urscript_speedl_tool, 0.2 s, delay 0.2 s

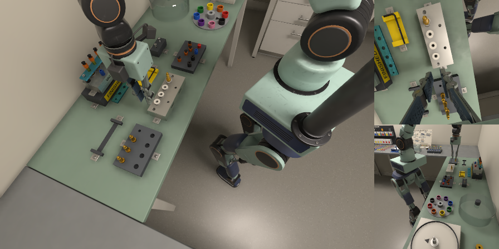R -151 450 315, 0 100 1, 93 0 -37, 21. Camera 1430, -5 90 44, 100 5 0

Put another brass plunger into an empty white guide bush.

speedl(in_tool([-0.197, -0.010, 0.025, -0.01, -0.01, 0.02]), a=5)
rq_move(217)
